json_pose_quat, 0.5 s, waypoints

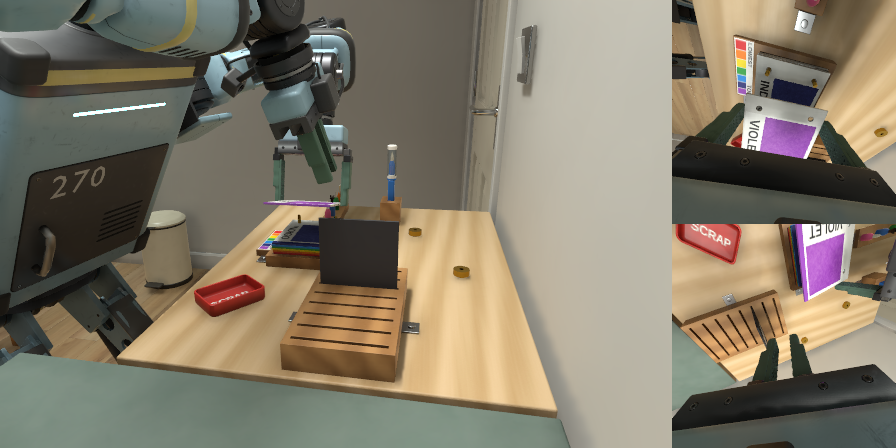R 498 14 188, 19 32 -93, -20 94 28, 17. L 402 159 99, 6 -26 -96, 98 21 0, 103. Base. Camera 755 -526 320, -39 86 -33, 91 40 -2
{"right": {"position": [0.498, 0.014, 0.188], "rotation": [0.109, -0.087, 0.978, 0.153], "gripper": 0.017}, "left": {"position": [0.402, 0.159, 0.099], "rotation": [0.103, 0.621, 0.772, -0.084], "gripper": 0.103}, "base": [0.000, 0.000, 0.000]}

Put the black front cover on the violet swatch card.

{"right": {"position": [0.536, -0.002, 0.164], "rotation": [0.126, -0.103, 0.986, 0.030]}, "left": {"position": [0.401, 0.166, 0.074], "rotation": [0.009, 0.627, 0.779, -0.006], "gripper": 0.094}}
